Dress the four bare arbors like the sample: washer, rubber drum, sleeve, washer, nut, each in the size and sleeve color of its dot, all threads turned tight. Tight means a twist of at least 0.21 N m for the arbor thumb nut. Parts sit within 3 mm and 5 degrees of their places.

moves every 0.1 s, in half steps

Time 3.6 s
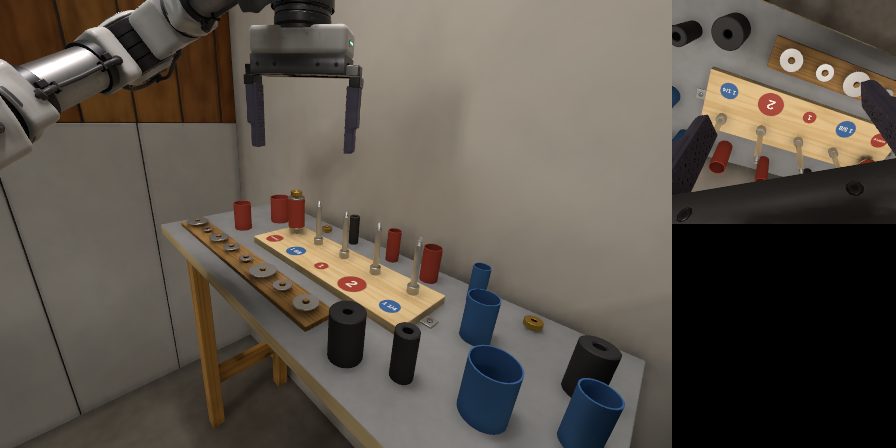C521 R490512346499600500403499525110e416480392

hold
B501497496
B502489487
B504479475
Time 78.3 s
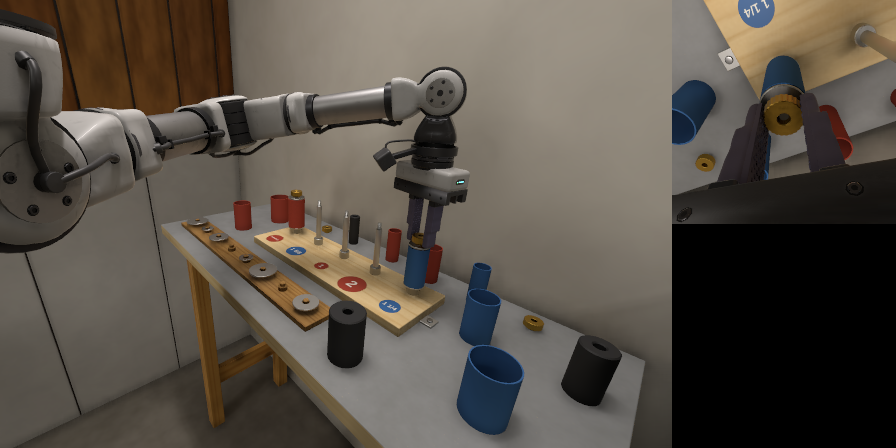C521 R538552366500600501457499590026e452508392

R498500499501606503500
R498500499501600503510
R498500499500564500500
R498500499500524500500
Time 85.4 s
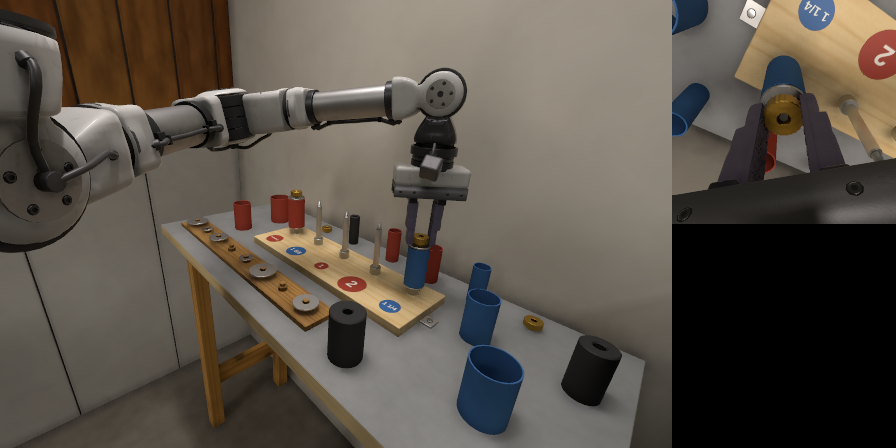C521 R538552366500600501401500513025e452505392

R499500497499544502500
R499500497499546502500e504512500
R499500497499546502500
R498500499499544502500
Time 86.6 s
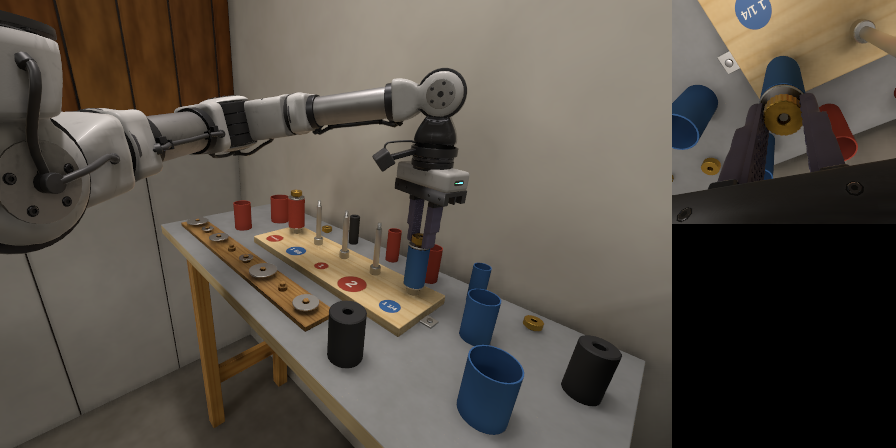C521 R538552366500600501456499590025e452508392

R498500499500534500500
R500500500500484500500
hold
hold
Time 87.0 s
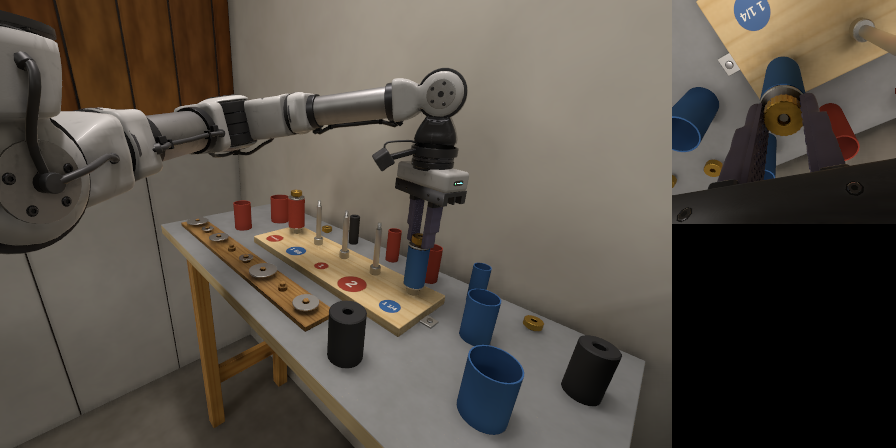C521 R538552366499600501455499589025e453508392

hold
hold
R500500500500498500512
hold
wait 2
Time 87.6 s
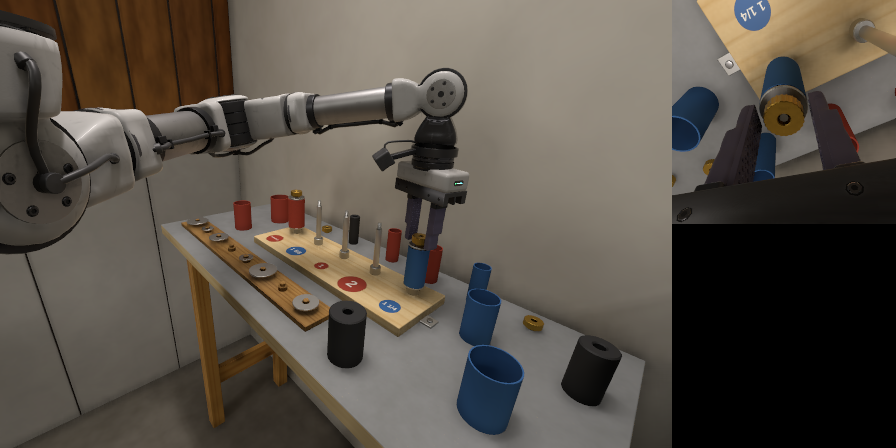C521 R538552366499600501454499589037e453508392

hold
hold
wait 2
R500486500500496500500
R493470501499492502500e495466497
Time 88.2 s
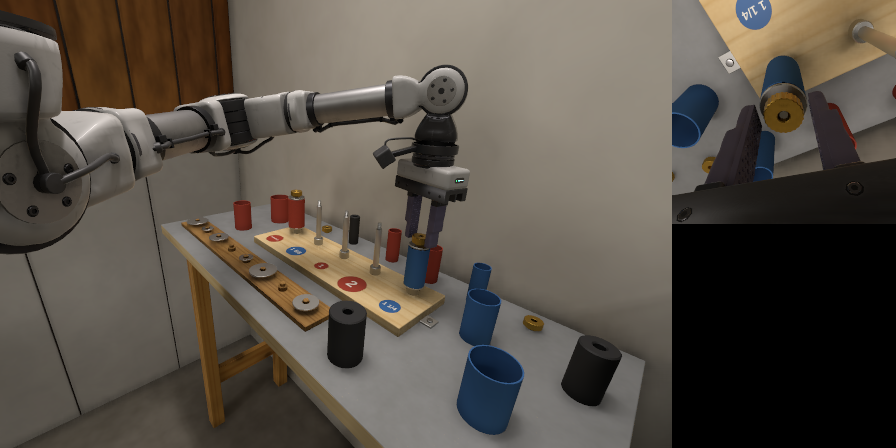C521 R538550366499600501452499588037e453507392

R471462506497482505500e476450499
R447466512494474508533e456460503
R427486518491468509500e433466505
R413508518490464511500e419468503
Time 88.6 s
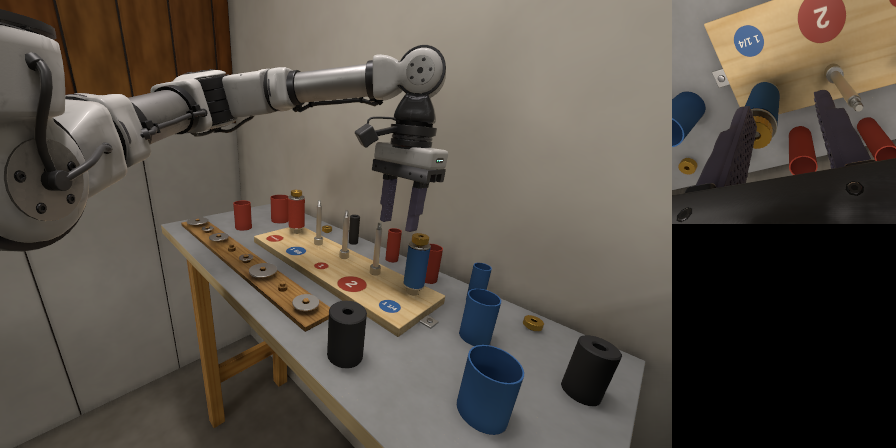C521 R526546369494600496435499576053e444498392

R411522519490462511500e414486503
R413530518491464509500
R413536518489464508500
R414536516489464508500
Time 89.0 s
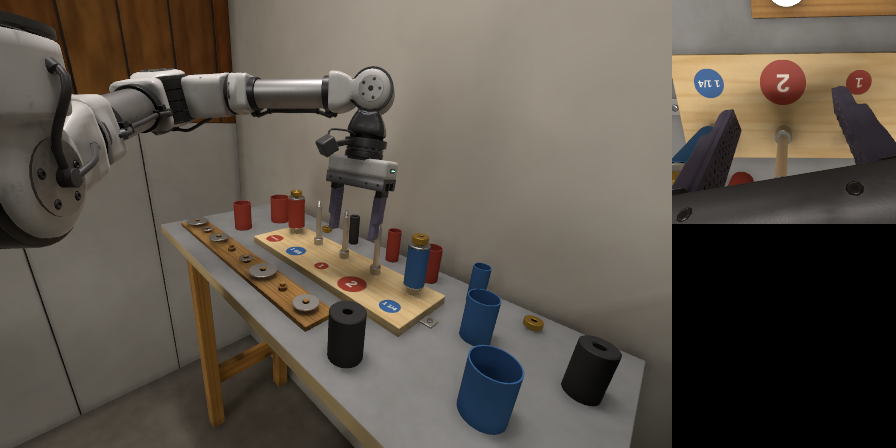C521 R507552373490599486417500556070e425498392

R416536517488464507500
R418536518488464507500
R418536518488464507500
R418536518487464505500
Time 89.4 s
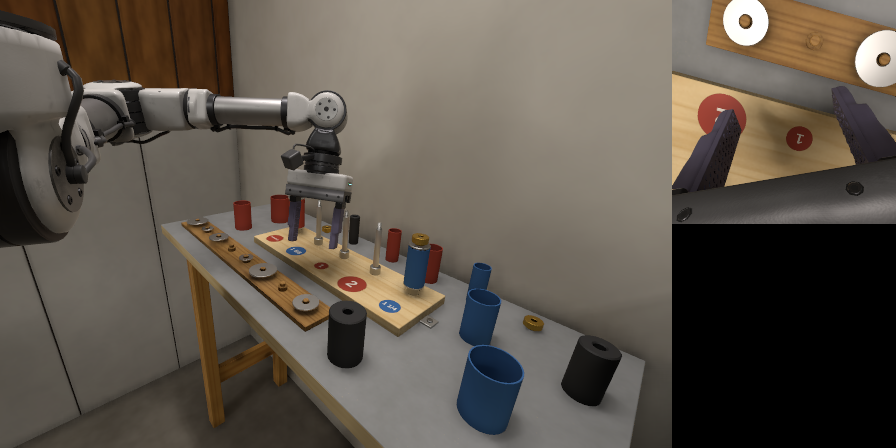C521 R490560376491596475405499532070e406504389

R418536518487464505500
R418536518488464503500
R425534517488466503500
R433530514488470501500
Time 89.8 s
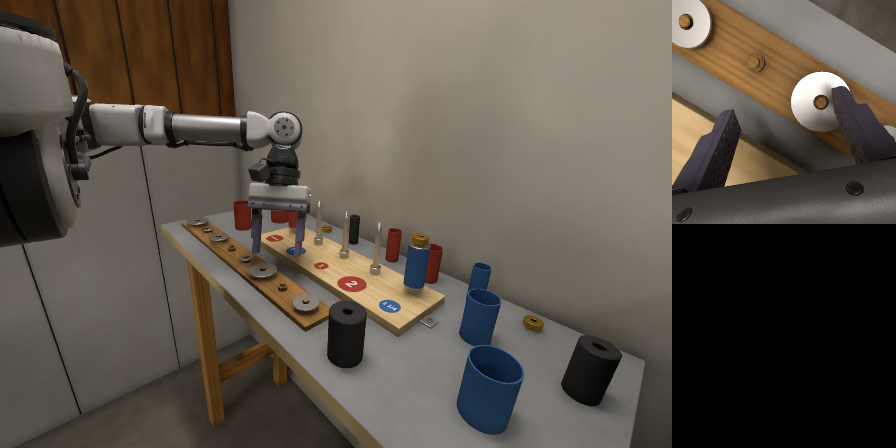C521 R473567380497593464400499507070e388510382

R453520510493478501500
R471512506496488500500
R488506503497494501500
hold
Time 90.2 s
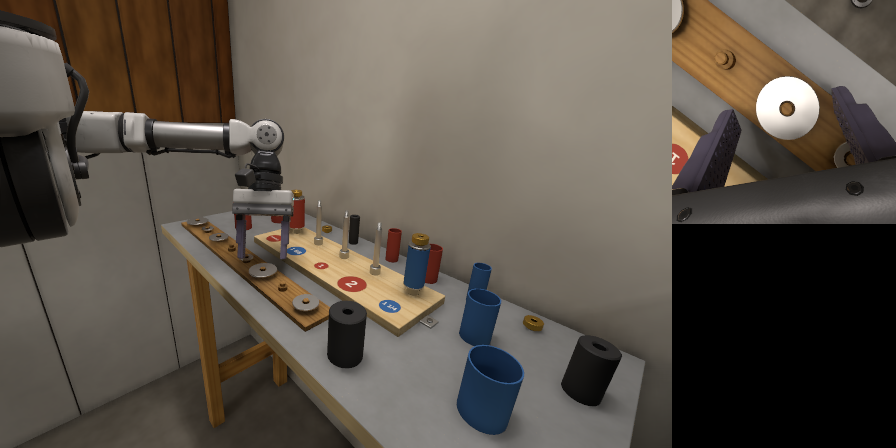C521 R467570381500592461400499497070e380513377

R500500500
hold
hold
R500508500500502500500
R500516500
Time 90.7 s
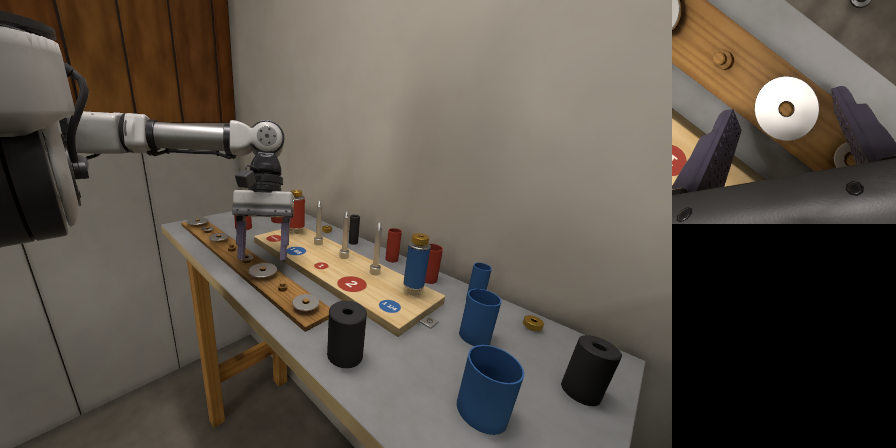C521 R467571381500592461400499498070e380513377

R502526501500502500500
R499532502
R499528502
R500518500
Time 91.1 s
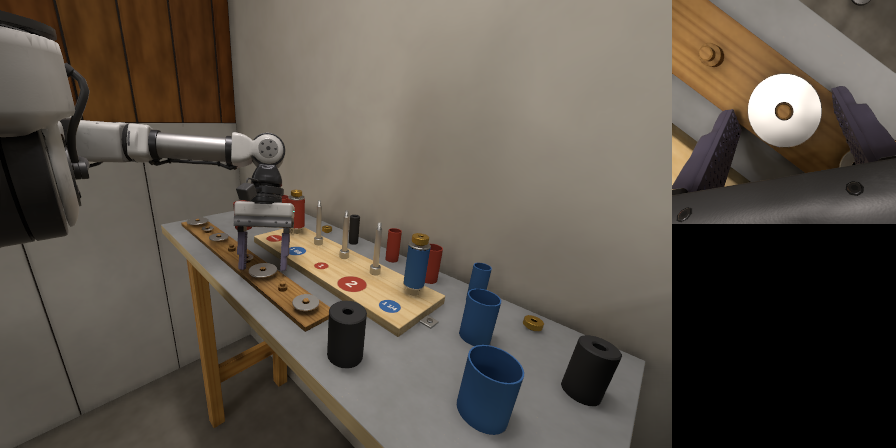C521 R467576381500592461400499499070e381516377

hold
hold
R500500500500500500478
hold
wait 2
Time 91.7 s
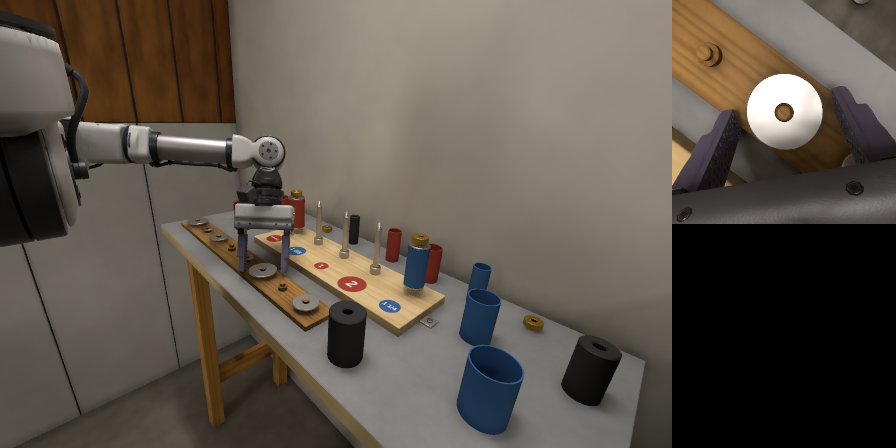C521 R467577381500592461400499499064e381516377

hold
hold
hold
hold
R500484500500500500494
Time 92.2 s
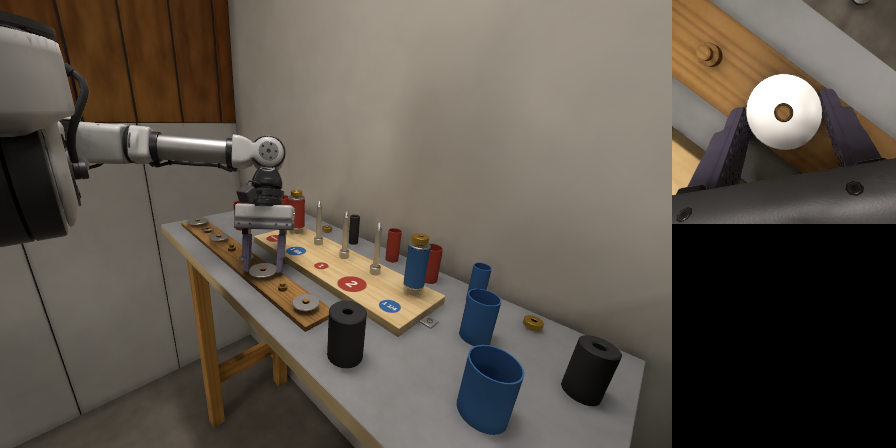C521 R467577381500592461400499499053e381516377

R504466500500498500500
R527448500500494500500
R555436500500492500500e537464525
R577436502500490500500e557462534
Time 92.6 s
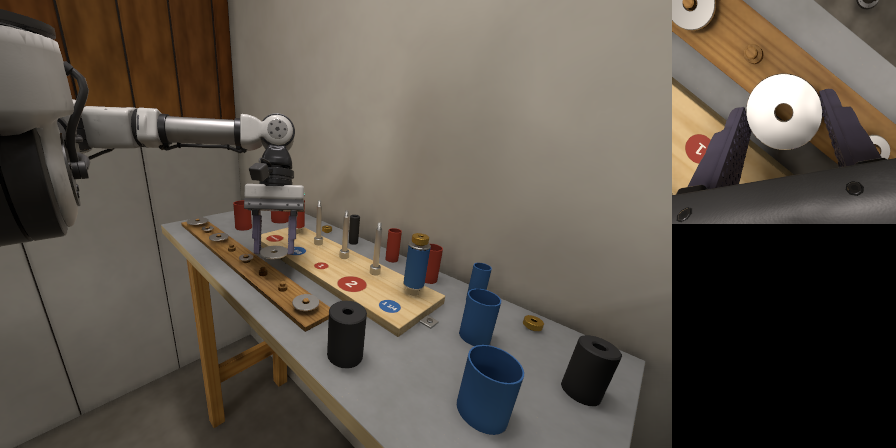C521 R475565381501592461400499494053e385511380

R590440501500488500500e573466537
R597446502500488500500e578470536
R598448503501488498500
R597446502501488498500
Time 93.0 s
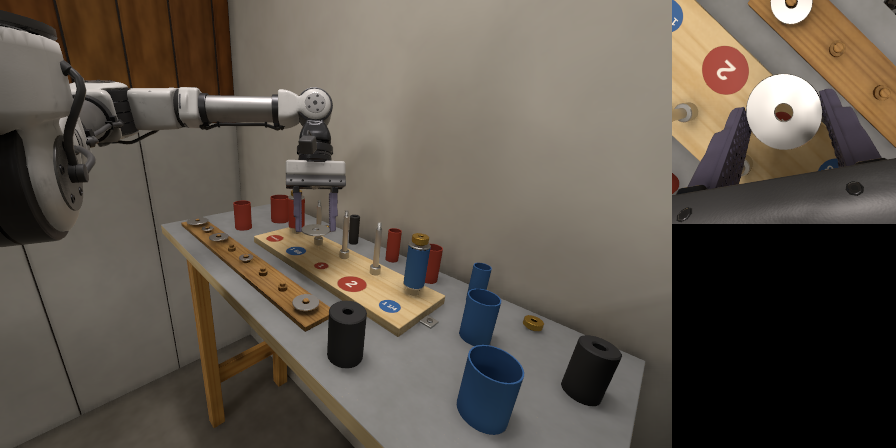C521 R496554382505592462401499486053e401504388

R598448500500488500500
R599452501500488500500
R597460502501488498500
R583480502501490498500
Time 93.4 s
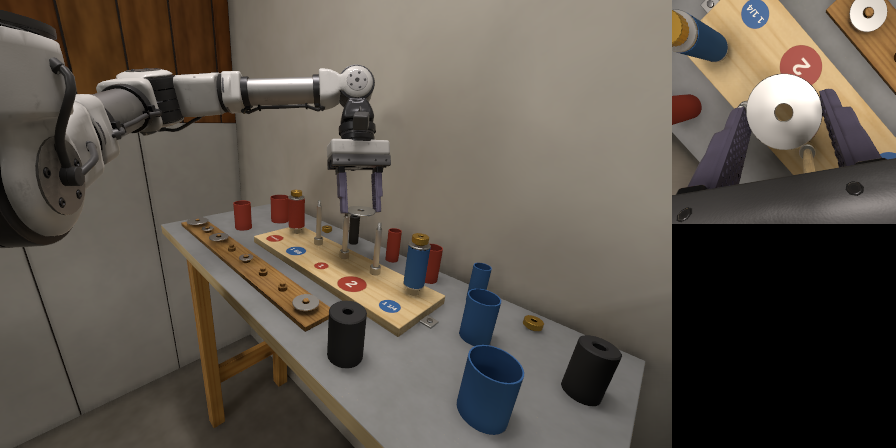C521 R516544382508592462403499477053e420499392

R566502501501492498500
R539518501500494500500
R515522501500496500500
R504516500
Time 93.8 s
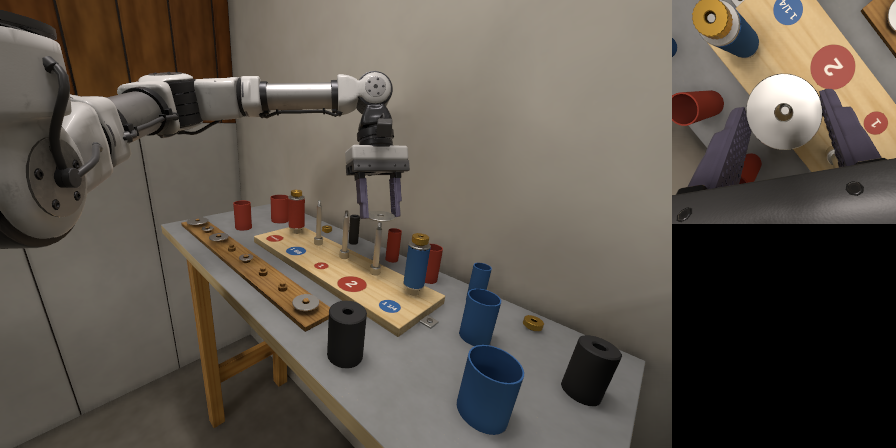C521 R523547382509592463404499474053e428500393

hold
hold
hold
R497502501
R497506501
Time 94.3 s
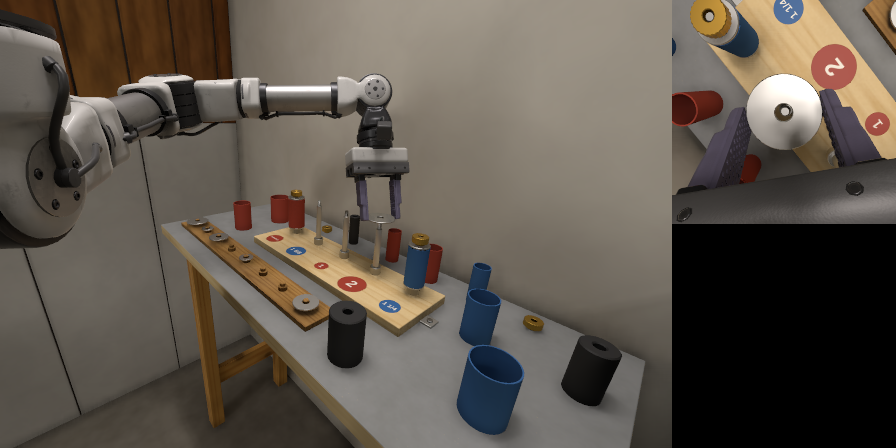C521 R524548382509592463404499474053e428500393

R499510502498500499500
R500510500
R500510500
R500510500
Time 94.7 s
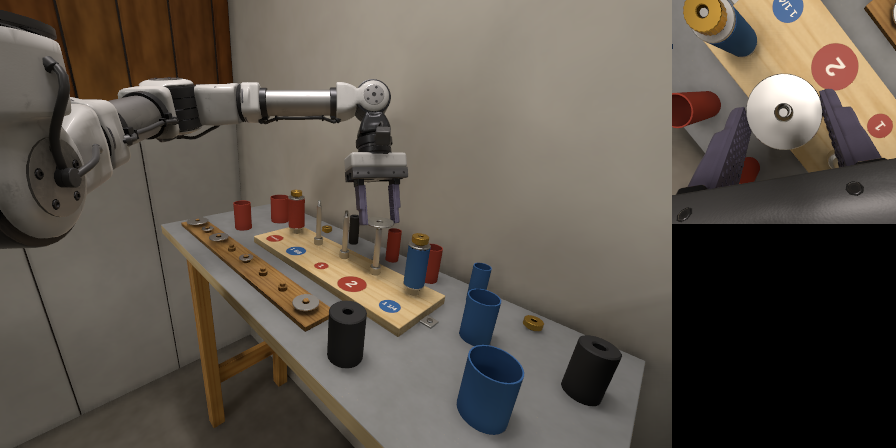C521 R523550382510592462404499474053e427502393

R500510500
R500510500
R500510500
R500508500
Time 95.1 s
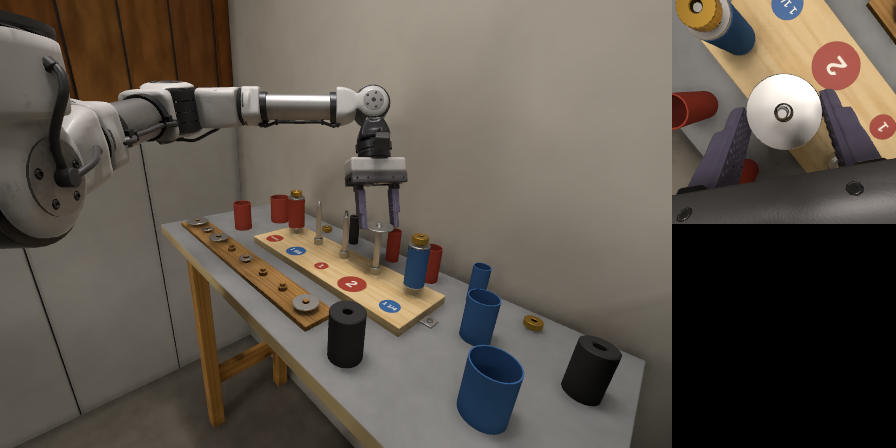C521 R523553382510592462404499474053e427503393

R500506500
R500506500
R500506500
R500508500
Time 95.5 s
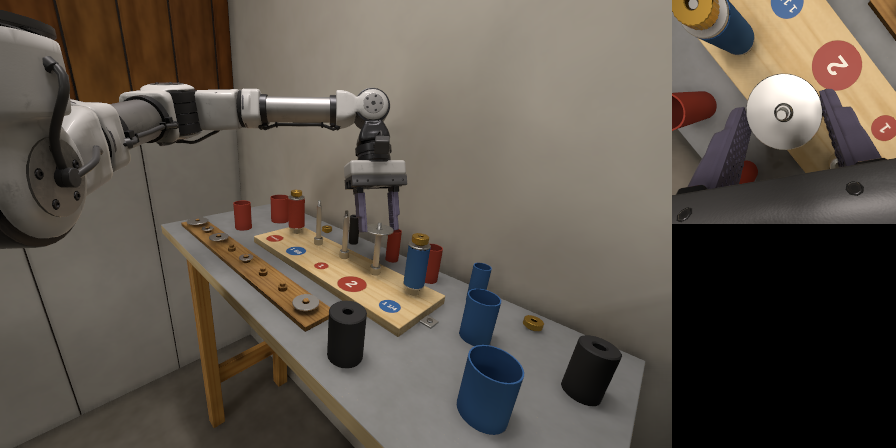C521 R523554382510592462404499474053e427503393

R500506500
hold
hold
R500516500
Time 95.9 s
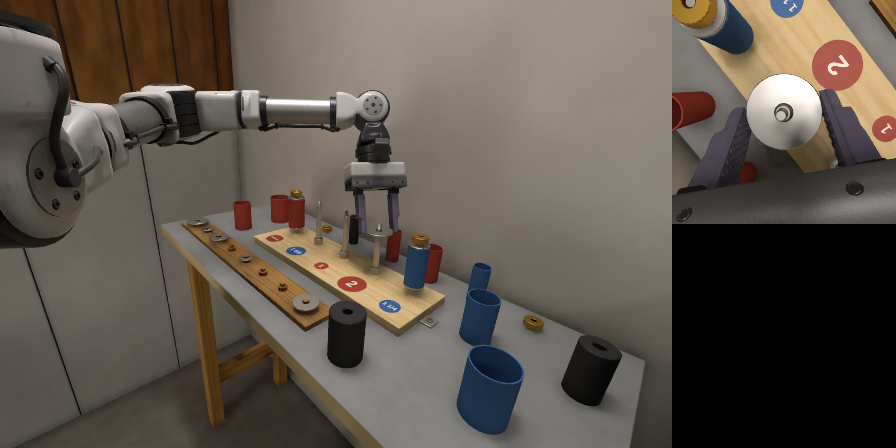C521 R523555382510592462404499474053e427504393

R500534500
R500552500e499520502
R500564500e499524502
R500562500
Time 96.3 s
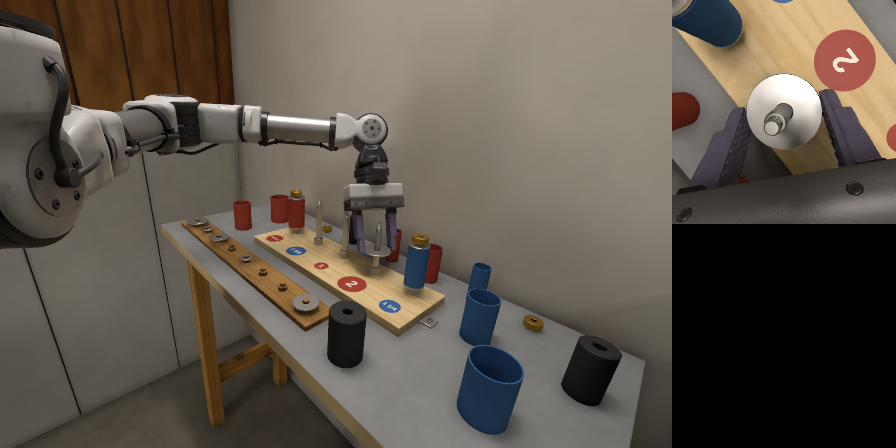C521 R523567382510592462404499474053e427508394

R500550500
R500534500
R500520500
R500510500
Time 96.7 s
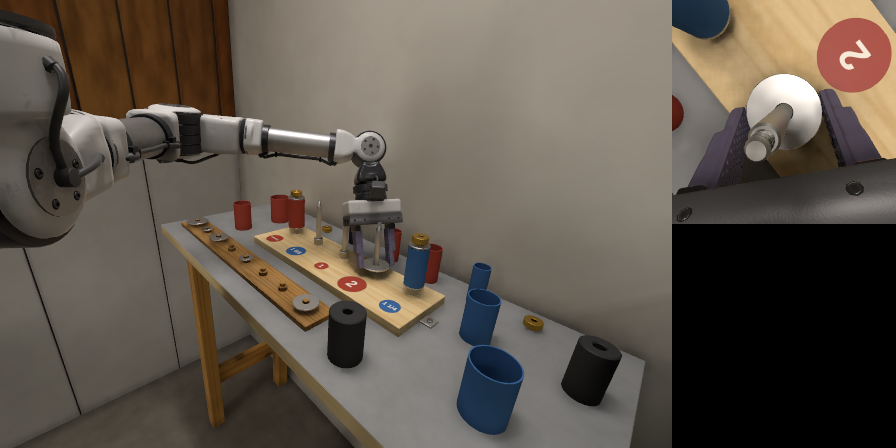C521 R523573382510592462404499474053e428512394

hold
hold
R500502500500500500511
hold
hold
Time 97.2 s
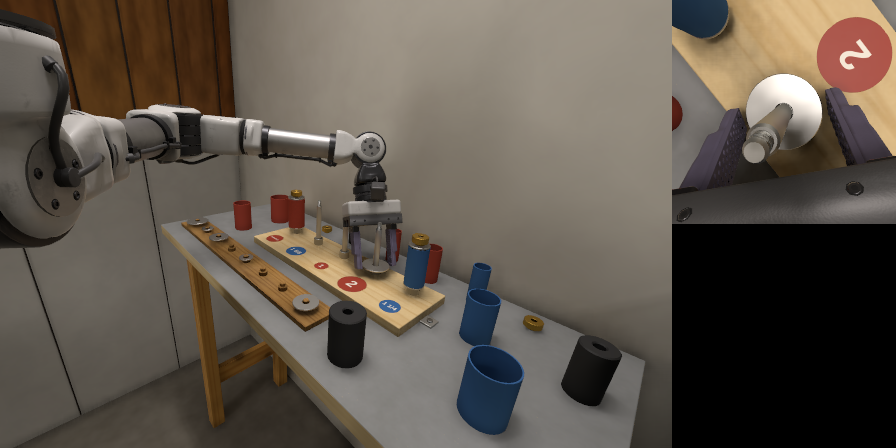C521 R523573382510592462404499474064e428512394

hold
hold
hold
R500484500
R499462497
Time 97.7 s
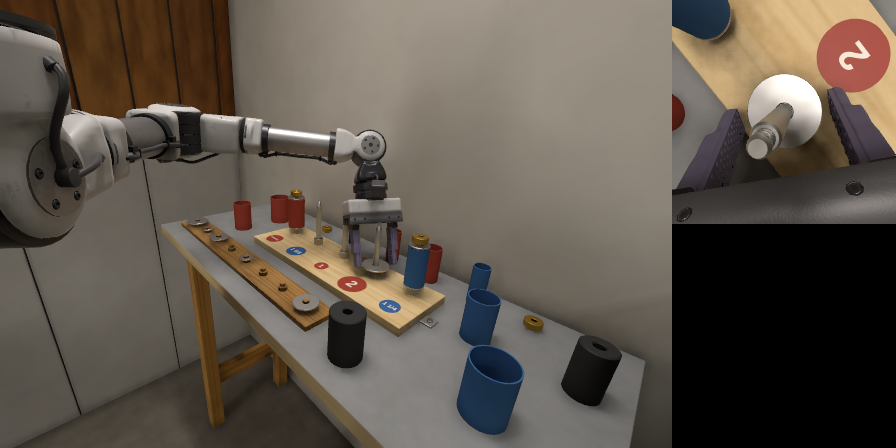C521 R523571382510592462404499474064e427512394

R498432495503498499500
R495412487504496500500
R490418471507492503500
R485442453509488504500
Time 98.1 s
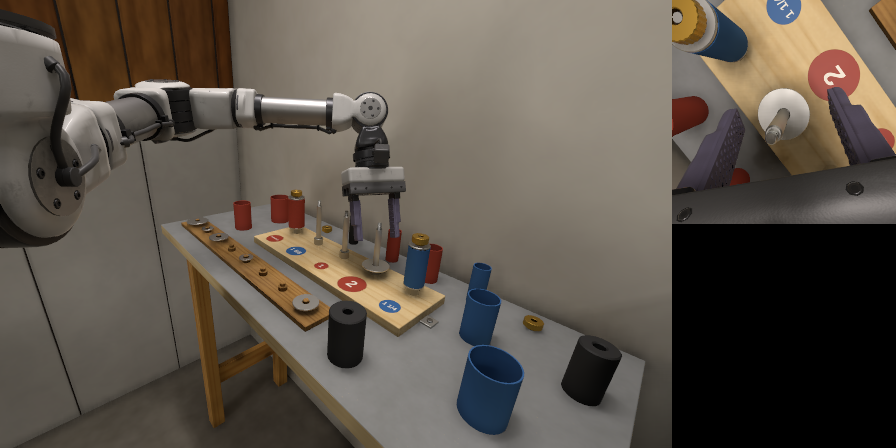C521 R522555378510594467405499469064e425502393

R479474432515484505500
R473500414519482507500
R466512404521480508500
R466514399520478510500
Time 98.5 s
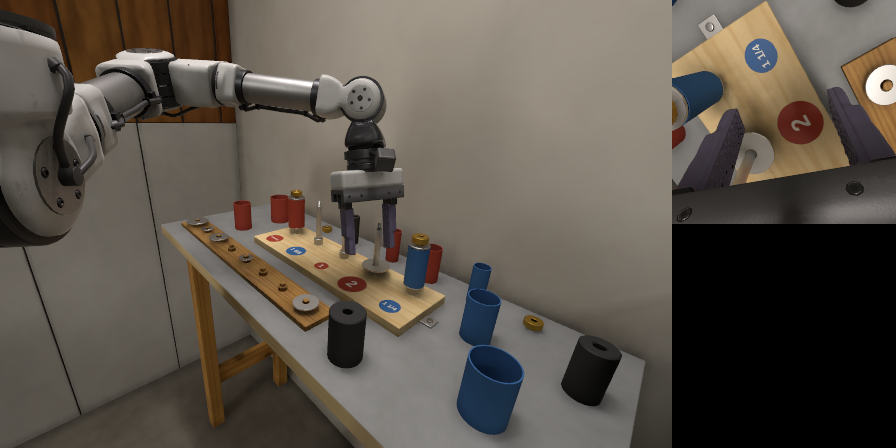C521 R516555359509598482410500456064e422491390

R465514399517478510500e521454488
R465514399517478510500e538478496
R468512405517478510500e554502504
R472512415514480511500e562496501
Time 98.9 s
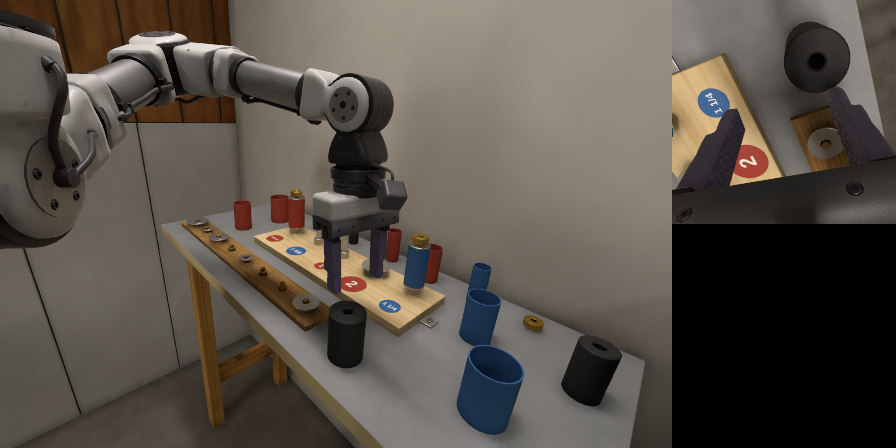C521 R509558339503600496418500443064e429485389

R480508439509486509500e553490497
R486504464506492505500e537500498
R493502483e517510502
Re506508501
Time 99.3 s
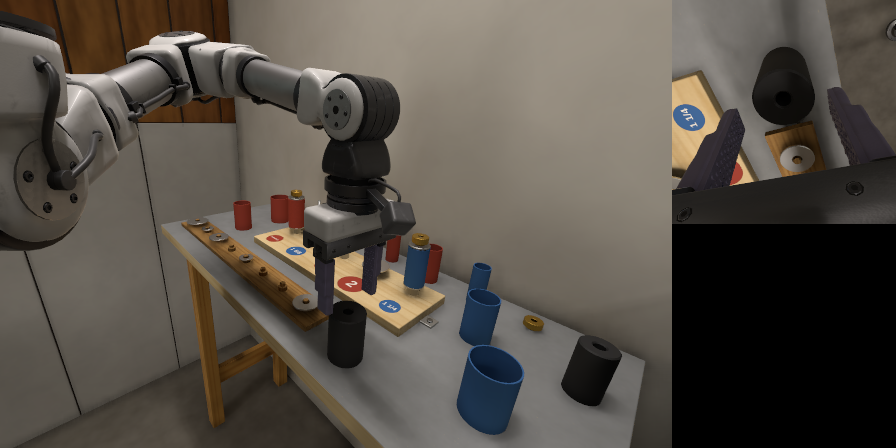C521 R506559332500600501421500439064e437485389

hold
hold
R500512500500498500500
R500526500499498502500
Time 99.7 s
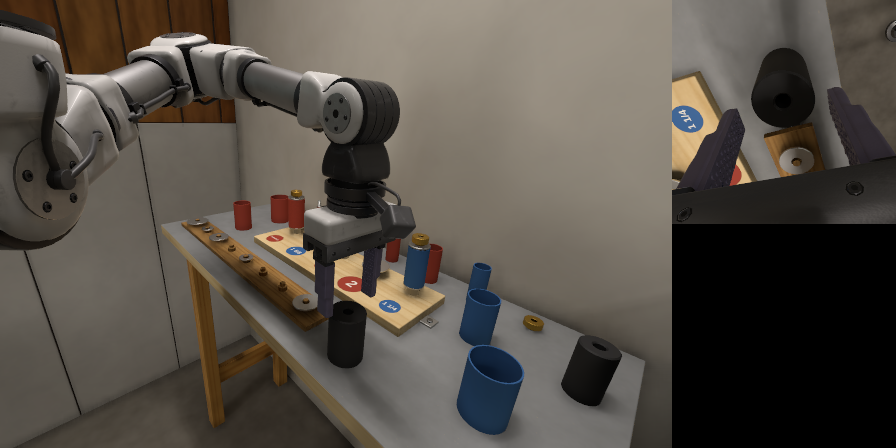C521 R506560332499600500422500438064e438486389

R503538499
R502544501
R500538500
R500524500
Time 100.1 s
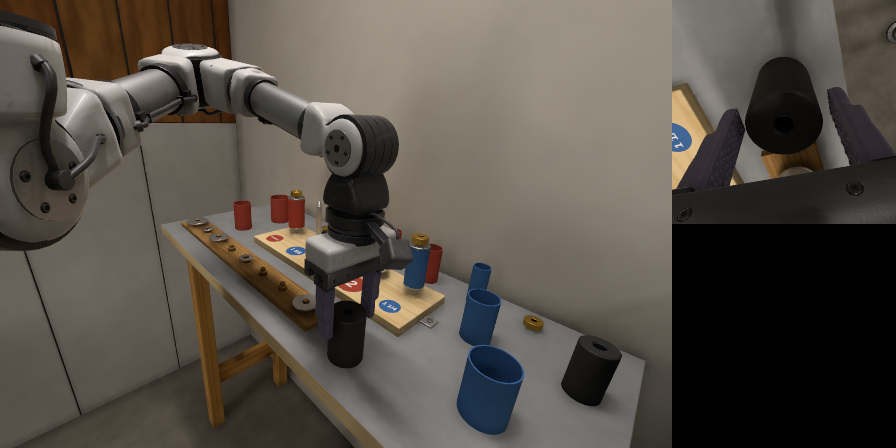C521 R506568332499600500422499438064e440489390

R500512500
R500504500
hold
R500498500500500500478
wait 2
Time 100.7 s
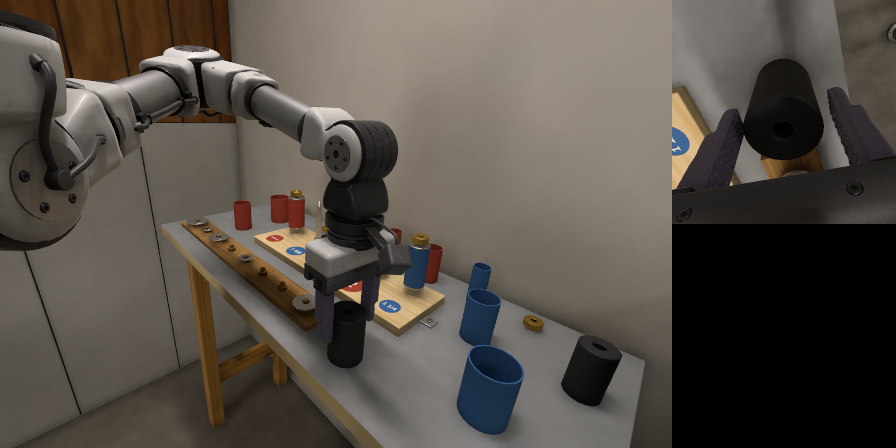C521 R506569332499600500422499438064e441490390

hold
hold
hold
hold
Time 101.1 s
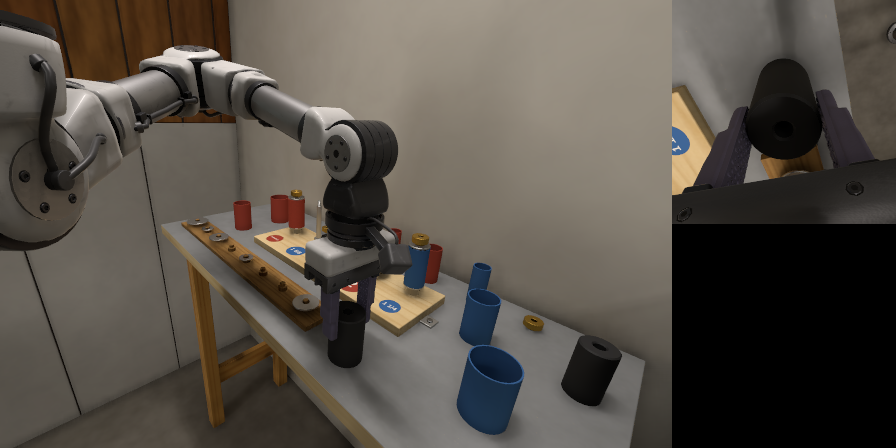C521 R506569332499600500422499438048e441490390

hold
R502486501500500500493
R502468505500500500504
R507444523
